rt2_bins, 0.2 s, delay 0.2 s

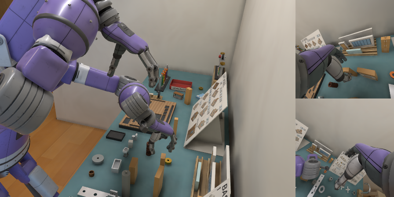R 462 -26 1304, 0 0 -100, 100 0 0, 96, tips 15 -12 123, 21 106 124, 4 106 125, -13 107 122. L 537 118 967, 0 0 -100, -81 -59 0, 51, tips 15 -14 124, 23 -79 125, 6 -80 125, -10 -40 66. Base. Camera 645 -579 1552, -21 86 -47, 96 27 6

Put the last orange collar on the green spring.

0 128 128 128 128 128 128 0 128 128 128 128 128 128 128 128 128 128 128 128 134 96 125 127 128 139 121 128 128 128 128 128 128 128 128 128 128 128 128 128 128 128
